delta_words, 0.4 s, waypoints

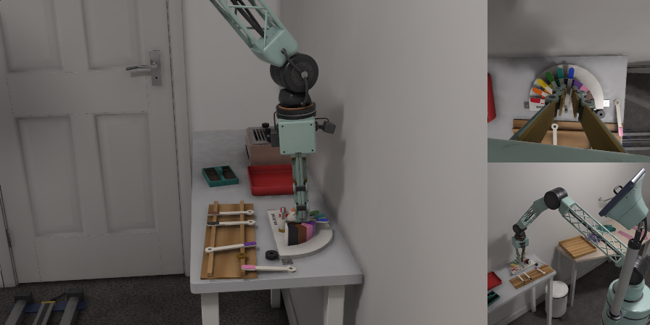R 129 582 1226, 7 100 0, -8 0 -100, 17. Base. Camera 649, -1 35 94, 100 2 0

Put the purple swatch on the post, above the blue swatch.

R left 15 up 36 near 7 tipaway 3 ccw 3 tipright 8 B500500500
